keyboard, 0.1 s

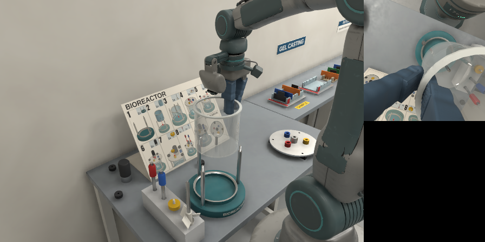R 129 392 747, 0 100 0, -72 0 -69, 4. Base. Camera 698, -2 49 87, 100 4 0

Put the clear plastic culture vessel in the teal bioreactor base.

> f2 x4
